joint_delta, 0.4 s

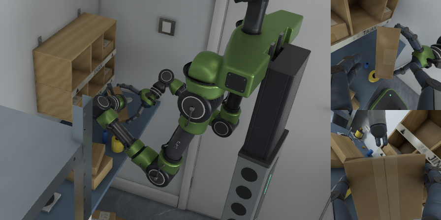R joints 1 -2 117 52 -97 -8, 542 -42 222, 68 71 -18, 58 -37 73, 126, tips 0 -86 138, 12 85 140, -12 85 140. L joints 1 9 115 81 -106 71, 526 28 265, 41 -68 -60, -69 -66 28, 106, tips 0 62 146, 12 -61 147, -12 -61 147. Torso joints 640. Base. Camera -300 1294 1320, 35 -74 -57, -86 -49 11

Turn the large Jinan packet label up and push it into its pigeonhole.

R495509500491487482500t500533511i500475509m500472510 L500500501500500500501t500500500i500500500m500500500 B500500500
